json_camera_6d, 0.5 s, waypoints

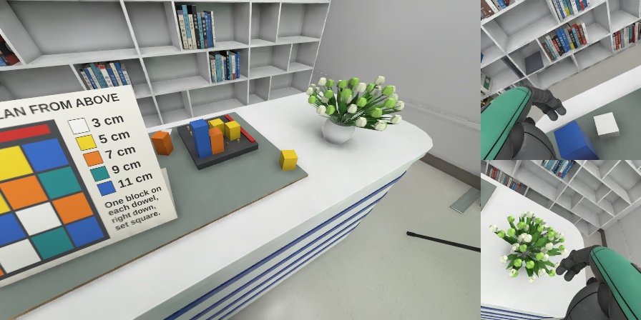R 468 -233 241, -1 76 65, -20 -64 74, 63, tips 15 8 125, 24 86 126, 6 85 125, -10 40 66, -21 39 59. L -729 -11 385, 18 66 73, 52 57 -64, 63, tips 15 -8 124, 24 -85 126, 7 -85 126, -10 -40 66, -22 -39 59. Base. Head 0 22. Camera 388, 0 -75 -66
{"right": {"position": [0.468, -0.233, 0.241], "rotation": [-0.980, 0.125, -0.154, -0.198, -0.642, 0.741], "gripper": 0.063, "thumb": [0.015, 0.008, 0.125], "index": [0.024, 0.086, 0.126], "middle": [0.006, 0.085, 0.125], "ring": [-0.010, 0.040, 0.066], "little": [-0.021, 0.039, 0.059]}, "left": {"position": [-0.729, -0.011, 0.385], "rotation": [0.837, -0.494, 0.235, 0.515, 0.569, -0.641], "gripper": 0.063, "thumb": [0.015, -0.008, 0.124], "index": [0.024, -0.085, 0.126], "middle": [0.007, -0.085, 0.126], "ring": [-0.010, -0.040, 0.066], "little": [-0.022, -0.039, 0.059]}, "base": [0.000, 0.000, 0.000], "head": [0.000, 0.376]}

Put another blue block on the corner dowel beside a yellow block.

{"right": {"position": [0.468, -0.233, 0.241], "rotation": [-0.980, 0.125, -0.154, -0.198, -0.642, 0.740], "gripper": 0.063, "thumb": [0.015, 0.008, 0.125], "index": [0.024, 0.085, 0.126], "middle": [0.006, 0.085, 0.125], "ring": [-0.010, 0.040, 0.065], "little": [-0.021, 0.039, 0.059]}, "left": {"position": [-0.730, 0.004, 0.401], "rotation": [0.833, -0.499, 0.240, 0.523, 0.566, -0.638], "gripper": 0.038, "thumb": [0.016, -0.026, 0.123], "index": [0.023, -0.072, 0.125], "middle": [0.006, -0.071, 0.124], "ring": [-0.010, -0.040, 0.065], "little": [-0.021, -0.039, 0.059]}, "base": [0.000, 0.000, 0.000], "head": [-0.001, 0.376]}
